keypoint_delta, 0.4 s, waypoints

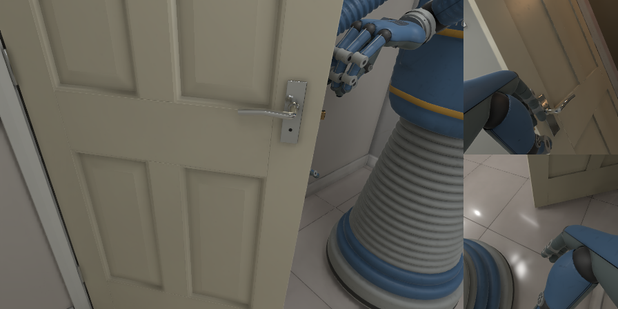R 389 871 1170, 61 79 6, -58 49 -65, 154, tips 26 -17 196, 37 167 198, 7 168 200, -22 168 194. L 274 219 743, -52 83 -19, 67 54 52, 36, tips 26 -44 198, 37 -106 199, 7 -106 199, -22 -107 194. Camera 1265, 2 51 86, 100 -3 0

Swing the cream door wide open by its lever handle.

R500500500500499500500500500t500500500i500500500r500500500 L335475576499488442544485424t500500500i500499500r500500500
